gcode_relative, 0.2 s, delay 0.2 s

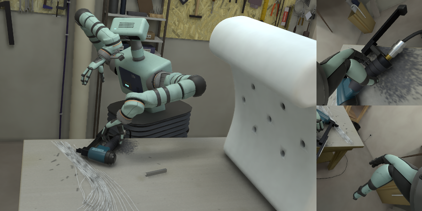R 459 90 184, 0 0 -100, 100 0 0, 81, tips 13 -10 103, 18 89 104, 3 90 105. L 538 382 31, -7 12 -99, -53 84 14, 38, tips 9 -13 104, 17 -63 105, 3 -64 105. Camera 1377 1439 730, -66 -66 -36, -73 67 13

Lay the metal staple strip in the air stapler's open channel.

T2 G91 G1 X0.0 Y0.0 Z0.0 A0.0 B0.0 C0.0 S46.5
T2 M100 (thumb) 0.6 -1.0 0.0
T2 M100 (middle) 0.0 1.5 0.1
